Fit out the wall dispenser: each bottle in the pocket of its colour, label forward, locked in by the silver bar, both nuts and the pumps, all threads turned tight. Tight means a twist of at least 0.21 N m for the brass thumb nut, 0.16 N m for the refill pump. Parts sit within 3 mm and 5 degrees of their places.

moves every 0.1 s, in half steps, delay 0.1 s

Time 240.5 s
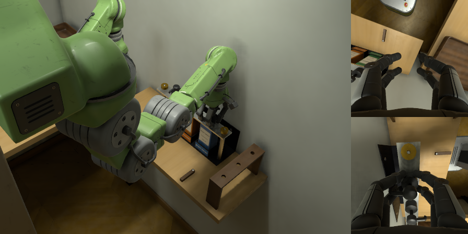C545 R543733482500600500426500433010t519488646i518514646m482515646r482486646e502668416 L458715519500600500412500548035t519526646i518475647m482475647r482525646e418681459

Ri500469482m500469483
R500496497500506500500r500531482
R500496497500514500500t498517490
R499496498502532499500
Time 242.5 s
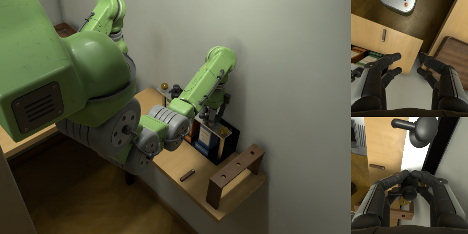C545 R543733482500600500562500578003t520492644i518512645m482514645r482487645e502677416 L458715519500600500412500548035t519526646i518475647m482475647r482525646e417681459

R502496496500526500500
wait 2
Ri500472484m500471484r500530483
Rt499508495i500482490m500481490r500520489
Rt499490501i500502499m500501499r500500498
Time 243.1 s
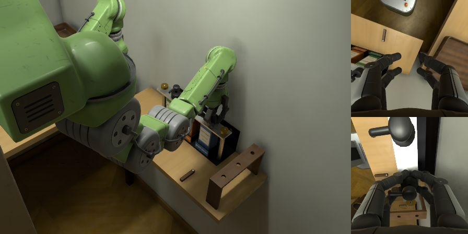C545 R543733482500600500577500564004t520492644i518512645m482514645r482487645e502677417 L458715519500600500412500548035t519526646i518475647m482475647r482525646e417681459

Rt499479503i500517502m500516502r500485501
Rt499477503i500520502m500519502r500483502
R498498494t498479502i500520502m500518502r500482501
Rt499492500i500509500m500508500r500491500
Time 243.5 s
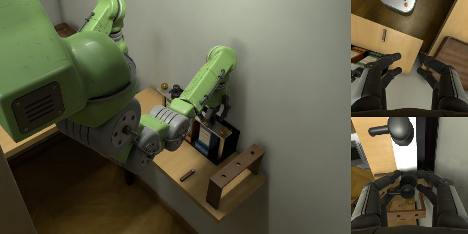C545 R543733482500600500577500564039t519472647i518526646m482527647r482473647e502677417 L458715519500600500412500548035t519526646i518475647m482475647r482525646e418681459

Rt499500500i500502500m500502500r500498500
R499498498500498500500m500499500
R495492497500492500500
R492488497500478500500
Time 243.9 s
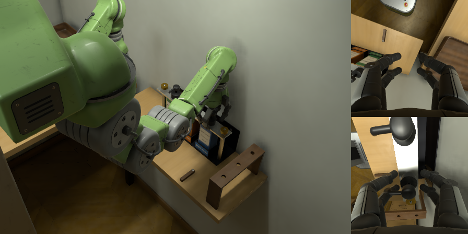C545 R543733482500600500576500565047t518468647i518531646m482532647r482468647e502677417 L458715519500600500412500548035t519526646i518475647m482475647r482525646e418681459

R493490495502442499500
R496496495500406500500
R499498496500388500500e501482502
R500498497500384500500
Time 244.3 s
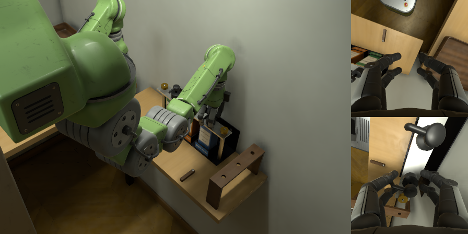C545 R542731482500600500535500594046t518469647i518531646m482531647r482469647e501677416 L458715519500600500412500548035t519526646i518475647m482475647r482525646e418681459

R500500497500384500500
R499500498500384500500
R499498498500384500500
R500496497500382500500
